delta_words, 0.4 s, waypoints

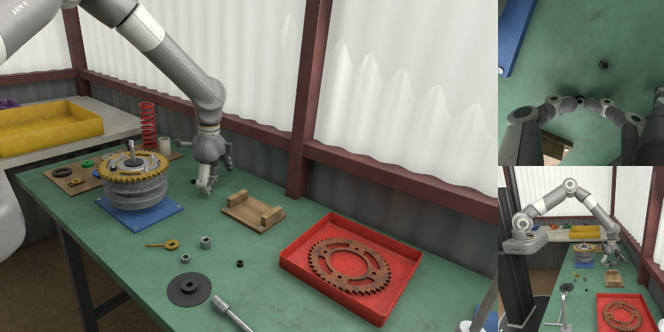R -96 494 856, 0 100 0, 19 0 98, 10, tips 0 -18 158, 30 124 157, 0 15 160, -30 125 156. Base. Camera 1243, 2 44 90, 100 -5 0

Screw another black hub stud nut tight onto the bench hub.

R close 10t500503498i500498502m500494498r500497503 B500500500
